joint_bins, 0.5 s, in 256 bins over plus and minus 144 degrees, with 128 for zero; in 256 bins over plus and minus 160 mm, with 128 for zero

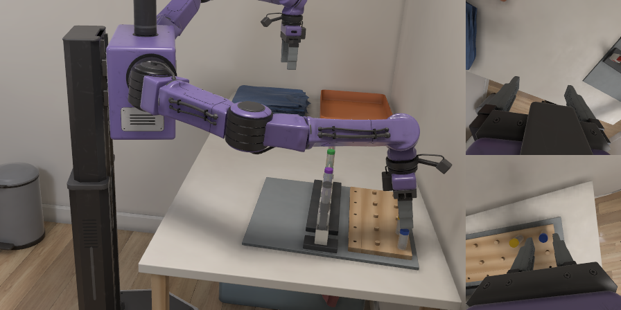R joints 82 50 96 57 54 91 -1, 652 -451 901, 19 -6 -98, -31 -95 -1, 38. L joints 143 43 48 97 -22 -104 71, 501 241 1102, 0 0 -100, 0 -100 0, 94. Torso joints 735. Base. Camera 115 -1522 1506, 11 92 -38, 99 -11 4

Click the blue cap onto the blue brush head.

126 127 128 126 129 125 129 103 128 128 128 128 128 128 128 255 128 128 128 128
